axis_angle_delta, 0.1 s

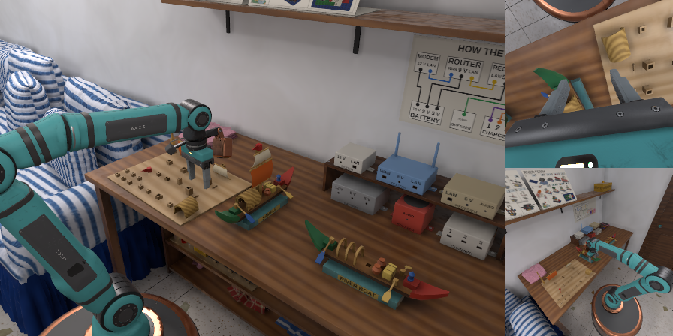R 399 -33 946, 0 0 -100, 6 100 0, 69. Base. Camera -299 -938 1609, 63 61 -48, 69 -73 -1

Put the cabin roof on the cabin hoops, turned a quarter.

position: -0.6 5.8 -3.7; rotation: 0.05 0.00 1.00 9.7
base: 0.0 0.0 0.0
